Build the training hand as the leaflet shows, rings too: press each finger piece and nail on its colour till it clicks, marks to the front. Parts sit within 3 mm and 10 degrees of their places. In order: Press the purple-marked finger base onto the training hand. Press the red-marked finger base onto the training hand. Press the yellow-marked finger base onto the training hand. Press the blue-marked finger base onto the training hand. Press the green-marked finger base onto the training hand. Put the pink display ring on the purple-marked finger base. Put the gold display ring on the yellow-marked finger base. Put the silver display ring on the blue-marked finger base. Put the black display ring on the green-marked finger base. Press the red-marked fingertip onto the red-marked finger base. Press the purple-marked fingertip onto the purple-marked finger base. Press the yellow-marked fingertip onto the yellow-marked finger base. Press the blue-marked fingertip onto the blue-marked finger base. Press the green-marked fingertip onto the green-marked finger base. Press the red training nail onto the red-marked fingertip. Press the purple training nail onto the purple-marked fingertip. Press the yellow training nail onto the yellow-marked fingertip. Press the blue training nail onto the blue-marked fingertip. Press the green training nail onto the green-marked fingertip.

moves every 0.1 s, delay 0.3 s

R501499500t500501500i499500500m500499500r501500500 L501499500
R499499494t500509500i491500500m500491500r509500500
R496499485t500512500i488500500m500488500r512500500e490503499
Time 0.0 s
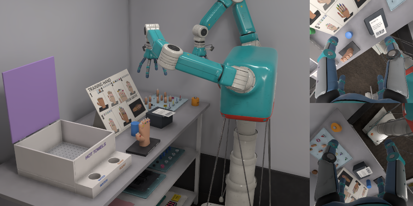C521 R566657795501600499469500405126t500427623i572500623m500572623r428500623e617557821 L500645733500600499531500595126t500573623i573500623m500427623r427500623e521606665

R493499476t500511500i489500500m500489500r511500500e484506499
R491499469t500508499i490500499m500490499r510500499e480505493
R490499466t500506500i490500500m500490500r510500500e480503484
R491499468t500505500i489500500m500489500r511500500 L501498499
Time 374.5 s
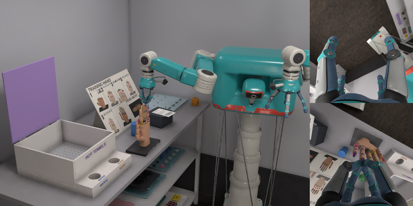C521 R492671699493600503427497432000t500494623i507500623m500507623r496500621e560635667 L634645610501600501404500528126t500573623i573500623m500427623r427500623e702607633

hold
Re501495500
R501499501500500499500
Re501491500
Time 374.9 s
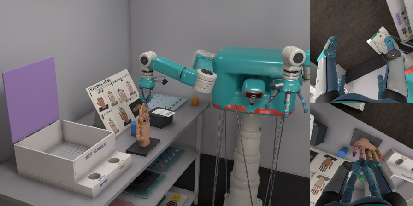C521 R492671698493600503427497432000t500494623i507500623m500507623r496500621e560635667 L634645610501600501404500528126t500573623i573500623m500427623r427500623e702606633

R500500501
R500500501e501495500
R500501501e501497500
hold
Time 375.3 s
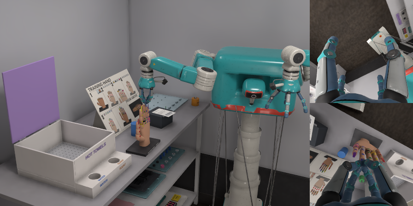C521 R492671698495600503427498432000t500494623i507500623m500507623r496500621e560632667 L634645610501600501404500528126t500573623i573500623m500427623r427500623e702606633

R500499501
hold
hold
hold
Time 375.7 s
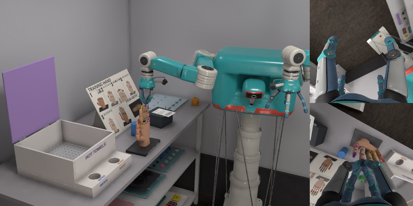C521 R492671698494600503427498432000t500494623i507500623m500507623r496500621e560630667 L634645610501600501404500528126t500573623i573500623m500427623r427500623e702607633

hold
L500499501
Rt500518487i475500481m500475481r521500483
Rt500507496i489500494m500489494r509500495
Rt500499500i501500500m500501500r499500500
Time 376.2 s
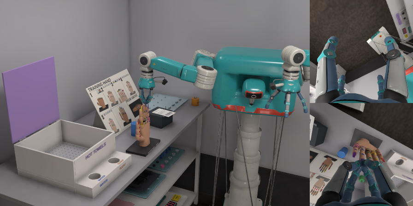C521 R492671698494600503427498432000t500494623i507500623m500507623r496500621e560630667 L634645610501600501404500528126t500573623i573500623m500427623r427500623e702607633

Rt500497500i502500500m500502500r498500500
Rt500497500i503500500m500502500r497500500
Rt500496500i503500499m500503499r496500500
Rt500495500i504500499m500503499r495500500
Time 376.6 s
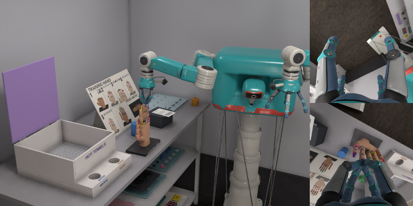C521 R492671698494600503427498432001t500493623i508500623m500508624r496500622e560630667 L634645610501600501404500528126t500573623i573500623m500427623r427500623e702607633

Ri504500500r495500501
Ri502500501m500502500r496500501
Rr497500501
Rr498500501
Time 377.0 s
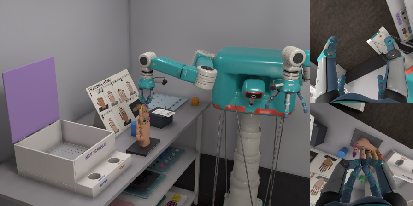C521 R492671698494600503427498432010t500488623i512500622m500512623r491500622e560631667 L634645610501600501404500528126t500573623i573500623m500427623r427500623e702607633

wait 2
R501498501499500498500
R501497500499500497500
R500497500498500497500
R500498500498500497500
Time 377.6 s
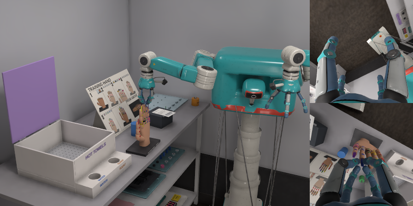C521 R492671698494600503427498432013t500487623i514500624m500513623r487500623e560631667 L634645610501600501404500528126t500573623i573500623m500427623r427500623e702607633

hold
hold
Rt500504500i495500500m500496500r504500500
Rt500505500i494500500r505500500
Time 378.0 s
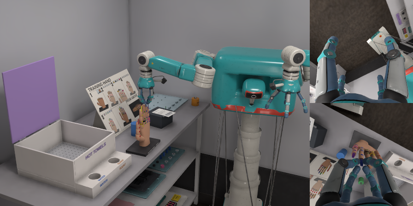C521 R492671698499600501427500432013t500487623i514500624m500513623r487500623e558629668 L634645610501600501404500528126t500573623i573500623m500427623r427500623e702607633

Rt500505500m500495500
Rt500505500i493500499m500495500r505500500
Rt500505500i494500499m500495500r505500500
Rt500500499m500500499r506500499
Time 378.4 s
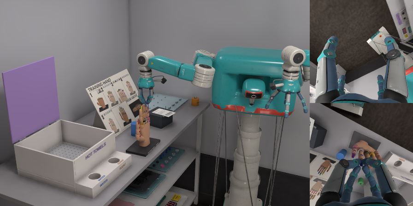C521 R492671698499600500427500432010t500488623i512500624m500512623r488500623e558629668 L634645610501600501404500528126t500573623i573500623m500427623r427500623e702607633

Rt500507496i490500494m500490494r509500495
R500499501t500513491i482500487m500481487r517500488
Rt500518488i476500481m500474482r523500482
Rt500517489r521500484
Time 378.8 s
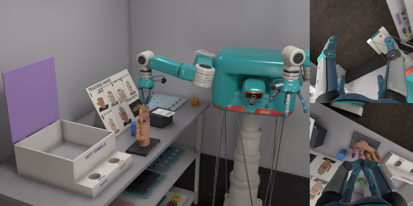C521 R492671698499600500427500432004t500492625i507500624m500509624r493500624e558629668 L634645610501600501404500528126t500573623i573500623m500427623r427500623e702607633

Ri477500483m500476483
Rm500477484
hold
Rt500519488i474500480m500473480r523500482
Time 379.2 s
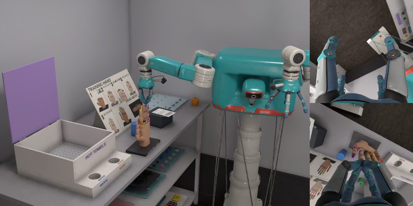C521 R492671698499600500427500432001t500493623i506500623m500508623r495500622e558629668 L634645610501600501404500528126t500573623i573500623m500427623r427500623e702607633

R500499501t500520486i472500477m500471477r525500479
R500500501t500521485i471500476m501470476r526500478
R500502501
R500503501m501471476r525500479
R500503501
R500505501
R500506501
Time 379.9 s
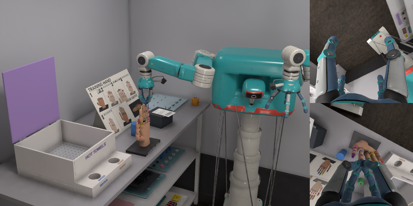C521 R492671698499600500427500432001t500493623i506500623m500508622r496500622e558629668 L634645610501600500404500528126t500573623i573500623m500427623r427500623e702607633

R500507501
R500509501m501471477r524501481
R500509501m501471477r524501481
R500510501r525500478
R499500500500500500500
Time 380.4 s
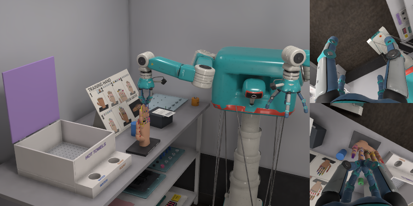C521 R492672698499600500427499432001t500493622i506500623m500507622r497500621e558630668 L635645610500600500404500528126t500573623i573500623m500427623r427500623e702607633

R499500501500500499500
hold
hold
hold
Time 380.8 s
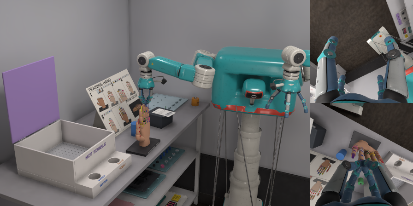C521 R492672698499600500427499431001t500494622i506500623m500507622r497500621e558629668 L635645610500600500404500528126t500573623i573500623m500427623r427500623e702607633

hold
R500500500501500500500
R500498501
R500496501
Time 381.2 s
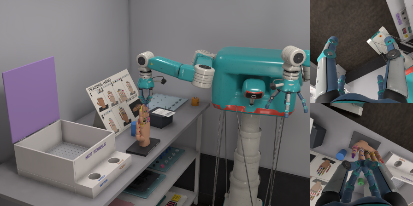C521 R492672698499600500427500431001t500494622i506500623m500507622r497500621e557629668 L634645610501600501404500528126t500573623i573500623m500427623r427500623e702607633

R500495501
hold
hold
hold
R501495501
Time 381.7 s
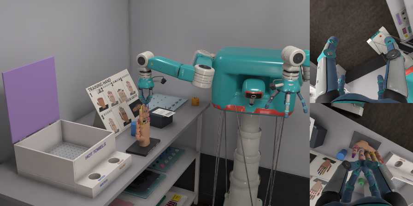C521 R492671698500600501427501431001t500494622i506500623m500508622r497500621e558629668 L634645610501600501404500528126t500573623i573500623m500427623r427500623e702607633

R501493501
hold
hold
R500499501
hold
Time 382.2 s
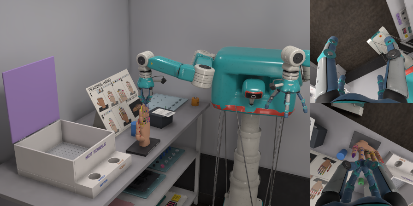C521 R492670698499600501427500431001t500494622i506500623m500508622r497500621e558629668 L634645610501600501404500528126t500573623i573500623m500427623r427500623e702607633

hold
hold
R500498501
R500497501
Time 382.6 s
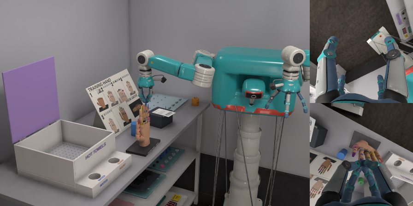C521 R492670698499600501427500431001t500494622i506500623m500508622r497500621e558628668 L634645610501600501404500528126t500573623i573500623m500427623r427500623e702607633

R500497501
hold
R500498501
hold
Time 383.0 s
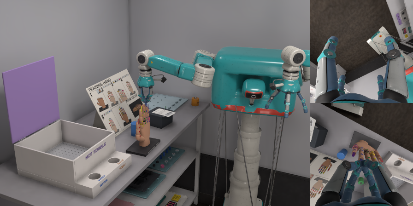C521 R492669698500600501427500431001t500494622i506500623m500508622r497500621e558628668 L634645610501600501404500528126t500573623i573500623m500427623r427500623e702607633

hold
R500497501i470500475m500470476r525500479e500496500
R500496501e500491501
Re502494500
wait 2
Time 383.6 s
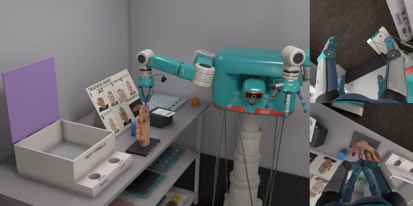C521 R492669698500600501427500431001t500494622i506500623m500508622r497500621e558627668 L634645610501600501404500528126t500573623i573500623m500427623r427500623e702606633

hold
R500493502
R500487502
R500486501
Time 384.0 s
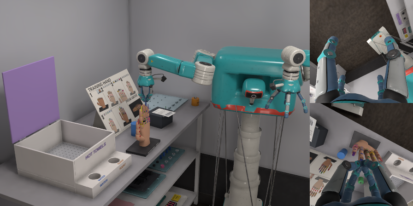C521 R492668698499600501427500431001t500494622i506500623m500508622r497500621e558626668 L634645610501600501404500528126t500573623i573500623m500427623r427500623e702606633

R501489501
R501494501
hold
hold
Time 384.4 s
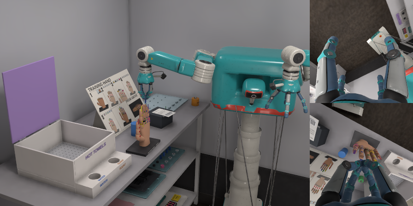C521 R492665698499600501427500431001t500494622i506500623m500508622r497500621e558623668 L634645610501600501404500528126t500573623i573500623m500427623r427500623e702606633

hold
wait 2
Re496510500
Re494519499
R500499500500499500500e495522499
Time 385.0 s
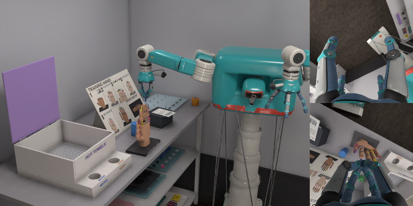C521 R492663698500600501427500432001t500494622i506500623m500508622r497500621e558623668 L634645610501600501404500528126t500573623i573500623m500427623r427500623e702606633

R501499500500497501500e499518499
R503501501501496502500e504514499
R504501500501495503500
R503500500501495503500
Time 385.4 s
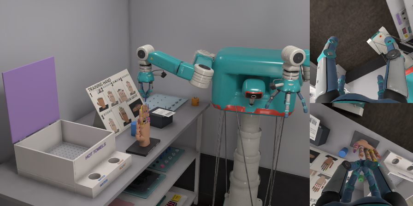C521 R492663698499600501428500431001t500494622i506500623m500508622r497500621e556629668 L634645610501600500404500528126t500573623i573500623m500427623r427500623e702607633

R503500500502495503500
R503501500502495503500
R503501500501495503500
R502501500501496502500
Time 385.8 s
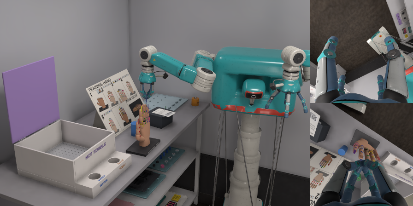C521 R493664698495600502433499426001t500494622i506500623m500508622r497500621e558633667 L634645610501600501404500528126t500573623i573500623m500427623r427500623e702607633

R501502501
R501503501500499501500
R500503501
R500503501500500500500
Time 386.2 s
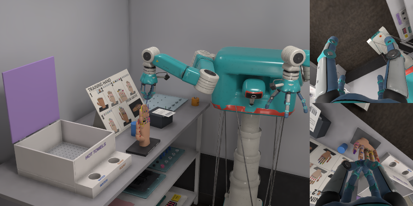C521 R494665697491599505439498421001t500494622i506500623m500508622r497500621e562635667 L634645610501600501404500528126t500573623i573500623m500427623r427500623e702607633

R500503501
R499503502
R497502503e498497500
R496501503t500519486i470500474m500470475e500493499
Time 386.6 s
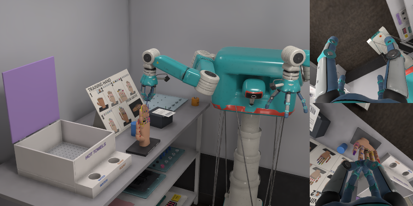C521 R494667697491599505439498421001t500494622i506500623m500508622r497500621e562637667 L634645610501600501404500528126t500573623i573500623m500427623r427500623e702607633

R497500502e499491500
R498500502e502494499
R499501501
R500502501
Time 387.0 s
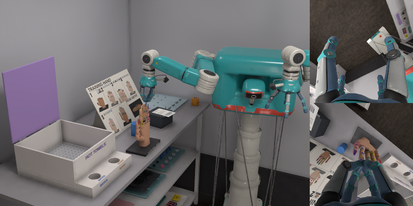C521 R493668698491599505439498421001t500494622i506500623m500508622r497500621e562636667 L634645610501600501404500528126t500573623i573500623m500427623r427500623e702607633

R500501501
R500501501
R500501501
R500501501
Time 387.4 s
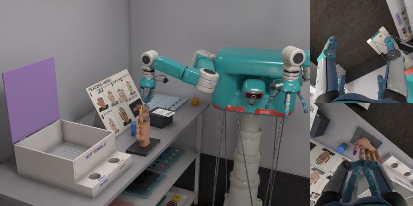C521 R492669698491599505439498421001t500494622i506500623m500508622r497500621e562634667 L634645610501600501404500528126t500573623i573500623m500427623r427500623e702607633

R499501502499500498500e497494500
R499500502498500496500e494489500
R498499502498500496500
R498500502498500497500
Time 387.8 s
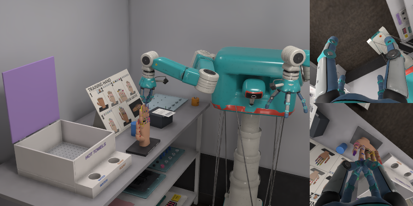C521 R492670698491600504439498421001t500494622i506500623m500508622r497500621e562635667 L634645610501600501404500528126t500573623i573500623m500427623r427500623e702607633

hold
hold
R500498501500500500500
R500499501
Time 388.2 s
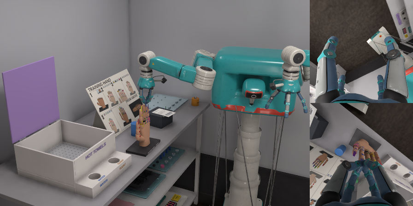C521 R492671698497600501439499421001t500494622i506500623m500508622r497500621e559631668 L634645610501600501404500528126t500573623i573500623m500427623r427500623e702607633

R499501502
R500502502501501500500
R500502502
R500504501500500500500
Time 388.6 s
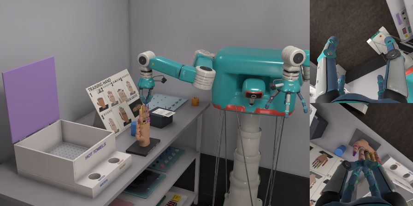C521 R492671698497600501439499421001t500494622i506500623m500508622r497500621e559631668 L634645610501600501404500528126t500573623i573500623m500427623r427500623e702607633

R499505501
R500506502
R500508502
R500509501
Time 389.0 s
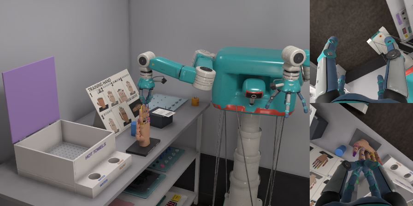C521 R492671698496600502438499421000t500494622i506500623m500508622r497500621e559632668 L635645610500600500404500528126t500573623i573500623m500427623r427500623e702606633

R499499501500500500500
Rt500520486i471500476m500471477
R499501501
hold
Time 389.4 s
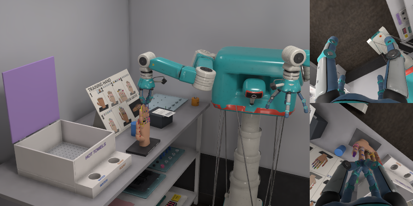C521 R492672698496600501438499421000t500494622i506500622m500507622r497500621e559632668 L635645610500600500404500528126t500573623i573500623m500427623r427500623e702606633

hold
hold
R500500501
R500498501501500499500
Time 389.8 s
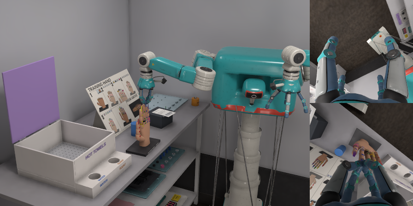C521 R492672698496600501438499421000t500494622i506500623m500507622r497500621e558632668 L635645610500600501404500528126t500573623i573500623m500427623r427500623e702607633

R500496501
R500496501500500500500
hold
hold
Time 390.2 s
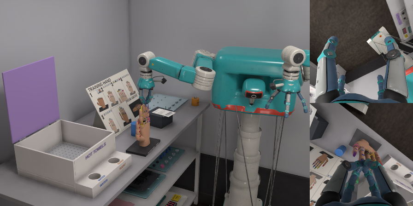C521 R492671698497600502438500421000t500494622i506500623m500508622r497500621e558632668 L634645610501600501404500528126t500573623i573500623m500427623r427500623e702607633

R501498501500500500500
hold
hold
R500498501
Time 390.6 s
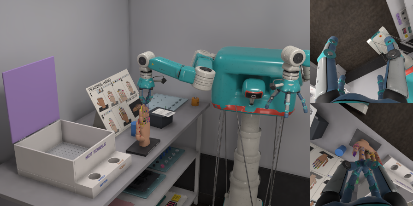C521 R492671698497600502438500421000t500494622i506500623m500508622r497500621e558632668 L634645610501600501404500528126t500573623i573500623m500427623r427500623e702607633

hold
hold
hold
Rt500519486r524500479
